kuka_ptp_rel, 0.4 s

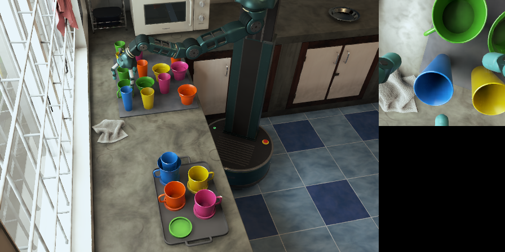R joints 51 67 48 -14 -70 -162, 484 -543 189, 5 -12 -99, -35 93 -13, 104, tips 0 -60 152, 52 30 152, -52 30 153. Torso joints 598. Base. Camera 1853 327 1375, -68 -25 -69, -36 93 1

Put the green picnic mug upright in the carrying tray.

PTP_REL {A1 -0.17, A2 -0.03, A3 0.16, A4 -0.14, A5 -0.17, A6 0.11}
GRIP(104.1)
SET_base({forward 0.2, left 0.0, turn_left -7.13})
